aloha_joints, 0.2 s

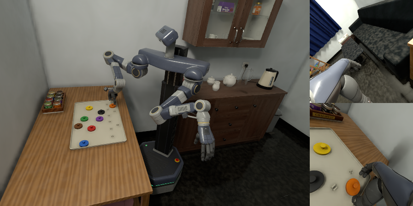R joints 87 94 -118 138 63 -105 167, 200 -385 57, -1 0 -100, -41 -91 0, 60, tips 15 9 124, 23 84 125, 7 84 125, -10 40 66, -22 39 60. L joints -20 61 66 116 -46 -94 -36, 421 415 145, 0 -1 -100, -77 -64 0, 96, tips 15 12 123, 21 -106 124, 4 -106 125, -13 -107 122, -28 -104 102. Torso joints 517. Base. Camera 1164 498 817, -77 -39 -50, -50 86 9
[-0.343, 1.071, 1.143, 2.026, -0.806, -1.644, -0.632, 1.00, 0.015, 0.012, 0.123, 0.021, -0.106, 0.124, 0.004, -0.106, 0.125, -0.013, -0.107, 0.122, -0.028, -0.104, 0.102, 1.527, 1.646, -2.057, 2.400, 1.107, -1.826, 2.918, 0.63, 0.015, 0.009, 0.124, 0.023, 0.084, 0.125, 0.007, 0.084, 0.125, -0.010, 0.040, 0.066, -0.022, 0.039, 0.060, 0.517, 0.000, 0.000, 0.000]

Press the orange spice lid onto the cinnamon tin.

[-0.343, 1.071, 1.144, 2.027, -0.805, -1.645, -0.633, 1.00, 0.015, 0.012, 0.123, 0.021, -0.106, 0.124, 0.004, -0.106, 0.125, -0.013, -0.107, 0.122, -0.028, -0.104, 0.102, 1.521, 1.640, -2.059, 2.399, 1.109, -1.828, 2.922, 0.63, 0.015, 0.009, 0.124, 0.023, 0.084, 0.125, 0.007, 0.084, 0.125, -0.010, 0.040, 0.066, -0.022, 0.039, 0.060, 0.518, 0.000, 0.000, 0.000]
